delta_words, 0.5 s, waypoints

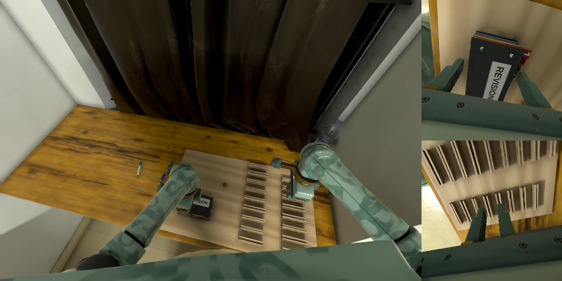R 267 607 238, 0 100 0, 23 0 97, 20. L -77 718 243, 1 100 0, 23 0 97, 92. Base. Camera 1541, 0 80 60, 100 0 0

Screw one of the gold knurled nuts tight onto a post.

R left 8 down 6 away 6 ccw 4 open 8 L left 1 up 11 near 1 tipaway 0 close 1
